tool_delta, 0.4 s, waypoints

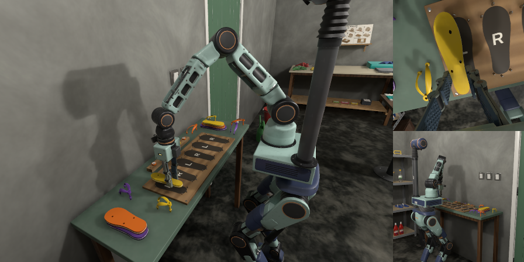R -133 545 668, 1 100 0, 47 -1 88, 31. Base. Camera 612, -2 44 90, 100 6 0

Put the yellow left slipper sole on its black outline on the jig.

R496518523499500500496 B500500500
